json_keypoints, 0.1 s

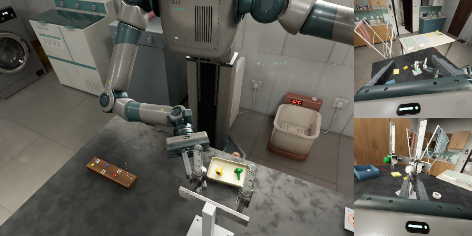R 592 195 944, 82 56 -7, 57 -82 0, 18. L 391 451 1380, 80 -41 -43, -40 -91 13, 128. Camera 895 313 1505, -64 -35 -68, -41 91 -7
{"right": {"points": [493.7, 127.8, 952.0, 581.8, 211.0, 943.7, 603.1, 179.9, 943.7]}, "left": {"points": [294.7, 500.1, 1431.7, 361.7, 383.3, 1389.8, 420.7, 517.8, 1371.0]}}

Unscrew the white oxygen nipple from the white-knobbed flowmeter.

{"right": {"points": [476.0, 169.7, 951.6, 590.6, 205.6, 943.1, 595.0, 186.1, 943.1]}, "left": {"points": [293.4, 500.1, 1432.4, 360.5, 383.4, 1390.4, 419.5, 517.9, 1371.9]}}
